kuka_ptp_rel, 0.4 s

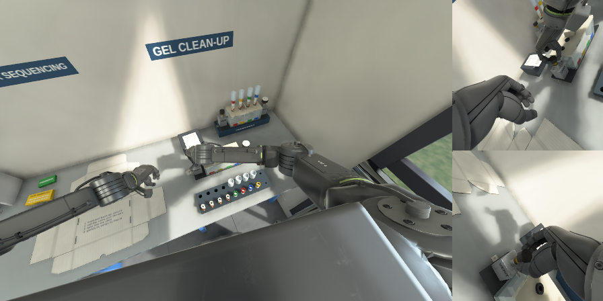R joints 48 18 -82 90 19 -58 54, 502 43 913, 4 0 -100, 89 46 4, 21, tips 13 23 104, 20 57 105, 5 57 106, -9 36 47, -18 36 43. L joints 49 67 -84 130 24 -55 63, 412 198 980, 0 0 -100, -96 29 0, 12, tips 12 -27 105, 20 -52 105, 6 -51 105, -8 -34 55, -18 -33 50. Torso joints 874. Base. Head -14 56. Camera 123 -15 1532, 54 -14 -83, -24 -97 0

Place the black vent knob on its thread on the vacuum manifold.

R: PTP_REL {A1 -0.03, A2 -0.03, A3 0.03, A4 0.22, A5 -0.09, A6 -0.23, A7 0.09}
R: GRIP(19.8)
R: SET_thumb({thumb_x -1.5, thumb_y -11.0, thumb_z 2.5})
R: SET_index({index_x 1.3, index_y 7.6, index_z 2.0})
R: SET_middle({middle_x 0.2, middle_y 8.3, middle_z 3.1})
L: PTP_REL {A1 -0.02, A2 -0.01, A3 -0.01, A4 0.06, A5 -0.07, A6 -0.06, A7 0.05}
L: GRIP(32.0)
L: SET_thumb({thumb_x 0.4, thumb_y 11.2, thumb_z -0.1})
L: SET_index({index_x 0.0, index_y -10.3, index_z 0.0})
L: SET_middle({middle_x 0.0, middle_y -11.1, middle_z 0.0})
